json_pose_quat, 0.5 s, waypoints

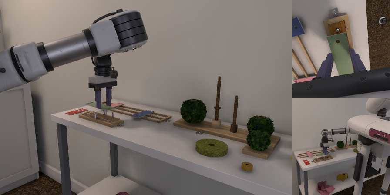R 714 100 850, -1 0 -100, -100 2 1, 41. Base. Camera 46 -623 1105, 78 59 -23, 61 -80 0
{"arm": {"position": [0.714, 0.100, 0.850], "rotation": [0.004, 0.699, -0.715, -0.004], "gripper": 0.041}, "base": [0.000, 0.000, 0.000]}

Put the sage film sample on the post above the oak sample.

{"arm": {"position": [0.710, 0.080, 0.849], "rotation": [0.004, 0.700, -0.714, -0.004], "gripper": 0.031}}
